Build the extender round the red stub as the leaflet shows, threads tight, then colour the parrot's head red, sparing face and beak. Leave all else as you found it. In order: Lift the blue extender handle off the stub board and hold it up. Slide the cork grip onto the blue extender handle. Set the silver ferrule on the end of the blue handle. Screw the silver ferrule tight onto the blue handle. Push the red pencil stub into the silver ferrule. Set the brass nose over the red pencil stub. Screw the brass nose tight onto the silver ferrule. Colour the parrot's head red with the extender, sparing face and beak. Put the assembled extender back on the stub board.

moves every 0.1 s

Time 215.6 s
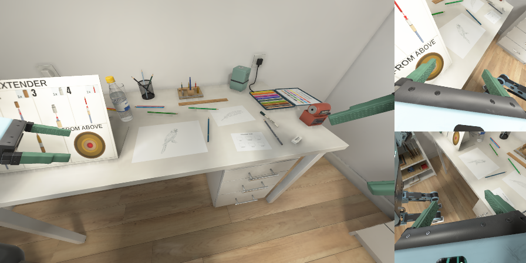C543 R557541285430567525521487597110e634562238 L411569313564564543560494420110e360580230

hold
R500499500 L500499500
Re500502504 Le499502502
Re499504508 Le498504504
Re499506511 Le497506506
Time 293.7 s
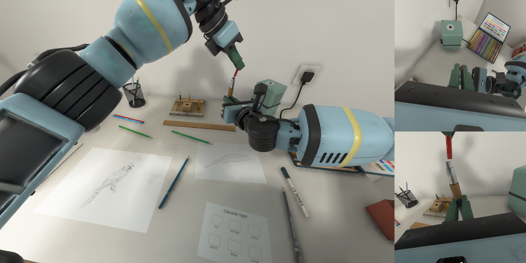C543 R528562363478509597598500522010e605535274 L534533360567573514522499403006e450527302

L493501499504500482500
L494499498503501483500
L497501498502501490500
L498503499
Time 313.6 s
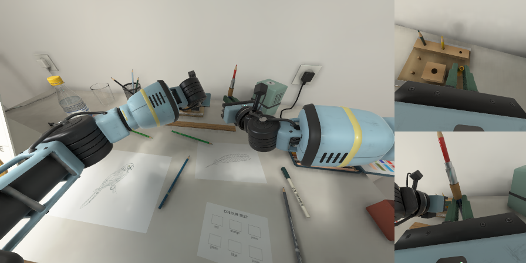C543 R528562363478509597598500522010e605535274 L502582389511564576599500486014e434555303

L505465492497511501500
L509457485495521502500
L512450479494529502500
L514446475495532501500
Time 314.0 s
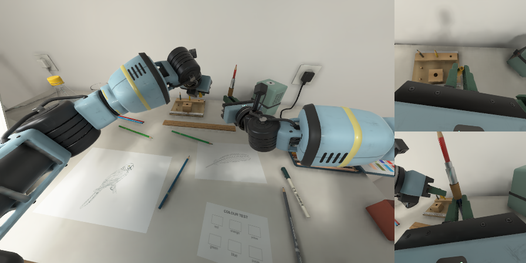C543 R528562363478509597597500522010e605535274 L506564383529570565591501458014e429546304

L515446473496533500500
L516447471498534499500
L516448469500534498500
L517450466501534496500
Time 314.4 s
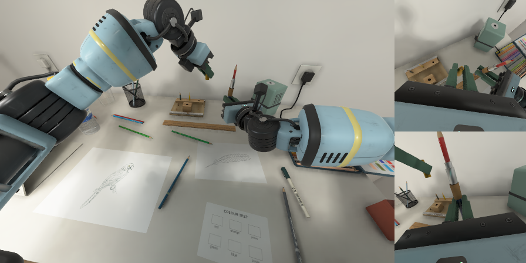C543 R528562363478509597598500522010e605535274 L512540370557571541559499419014e427536304

L517454464502532495500
L514464469502525495500
L510475478502517495500
L505488489501509497500
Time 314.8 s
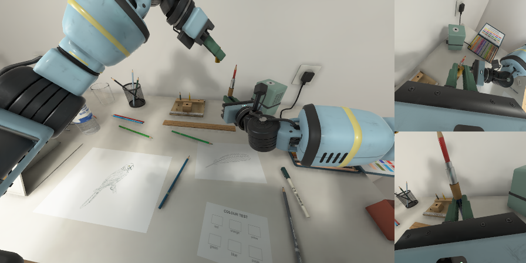C543 R528562363478509597598500522010e605535274 L518524357574565518525499403014e431532303

hold
L500500500
L500500500500500500500
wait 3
L509501503
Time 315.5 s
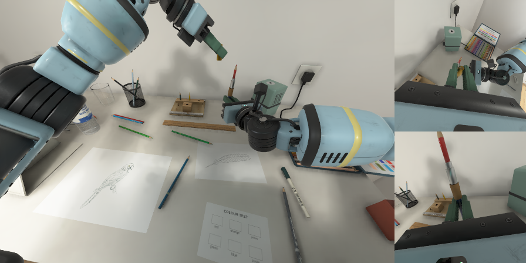C543 R528562363478509597598500522010e605535274 L519523357575564516522499402014e431531303

L519501505
L524501505501500501500
L523501505
L521502504
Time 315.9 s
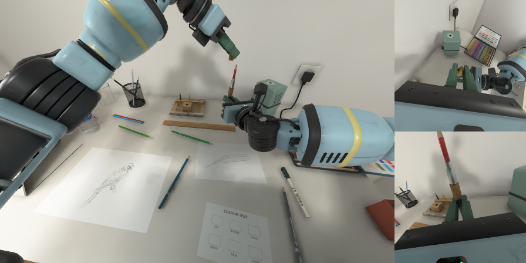C543 R528562363478509597598500522010e605535274 L529524359574565516522500402014e440529303

L517503504
L510505503
L504507501
L500508500
